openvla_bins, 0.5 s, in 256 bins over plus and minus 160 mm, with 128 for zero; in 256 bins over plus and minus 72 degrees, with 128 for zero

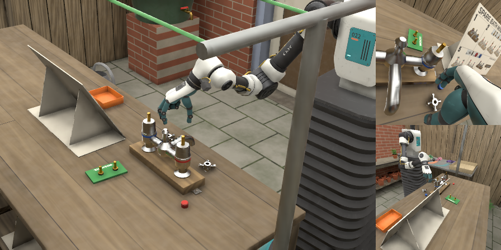R -39 -19 1669, -3 86 51, -100 1 -7, 66, tips 15 4 125, 24 86 126, 6 85 125, -10 40 66, -22 39 59. Base. Camera 949, 2 -86 -51

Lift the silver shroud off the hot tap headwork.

150 114 41 129 102 112 158 128 133 128 128 124 128 128 125 128 127 128 128 128 128 128 128 128 128
